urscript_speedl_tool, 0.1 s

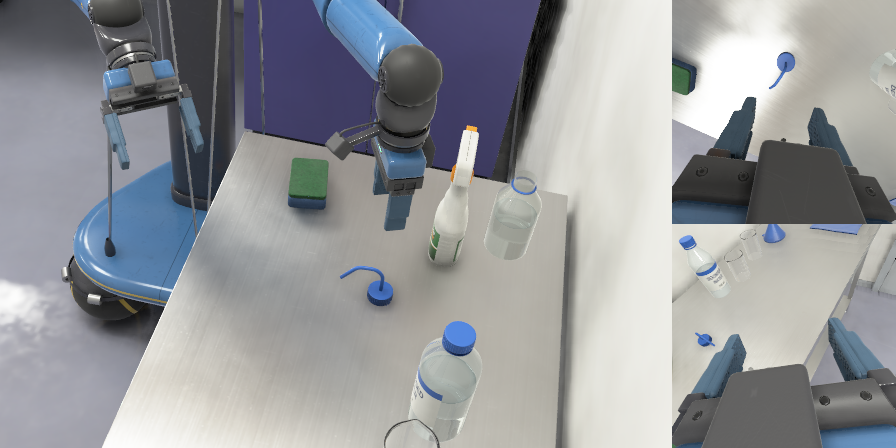R -183 833 917, 37 45 -81, -91 0 -41, 94. L 138 868 868, 0 100 0, 19 0 -98, 60. Camera 1075, 5 72 69, 100 -7 0

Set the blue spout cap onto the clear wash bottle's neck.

speedl(in_tool([0.005, 0.000, 0.005, -0.02, 0.04, 0.02]), a=5) # right
rq_move(0) # right
speedl(in_tool([0.004, 0.000, 0.004, 0.06, -0.03, -0.04]), a=5) # left
rq_move(92) # left
